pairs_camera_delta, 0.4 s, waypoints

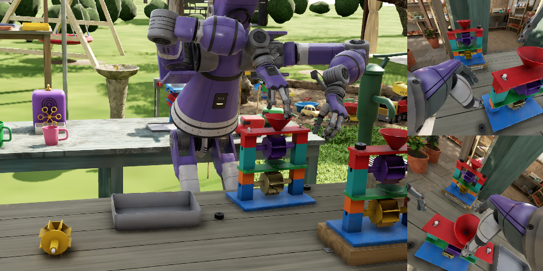R 227 -77 1773, 6 96 29, 37 25 -90, 96, tips 15 -12 123, 23 101 126, 7 106 126, -10 40 66. L 376 -9 1871, -49 87 3, -37 -25 89, 43, tips 15 -18 124, 24 -76 125, 6 -76 125, -10 -40 66. Base. Camera 665, 4 -97 -25

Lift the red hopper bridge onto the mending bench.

R: position x=+1 y=+17 z=+5 rotation rx=-0.1 ry=-0.1 rz=+0.4 grip=-12 thumb thumb_x=+0 thumb_y=+12 thumb_z=+2 index index_x=+0 index_y=-2 index_z=+0 middle middle_x=+0 middle_y=-5 middle_z=+0 ring ring_x=+0 ring_y=+0 ring_z=+0 | L: position x=+1 y=+0 z=+0 rotation rx=+0.2 ry=+0.1 rz=-0.2 grip=+1 thumb thumb_x=+0 thumb_y=+0 thumb_z=+0 index index_x=+0 index_y=+1 index_z=+0 middle middle_x=+0 middle_y=+1 middle_z=+0 ring ring_x=+0 ring_y=-1 ring_z=-1 | base forward=+0 left=+0 turn_left=+0.0
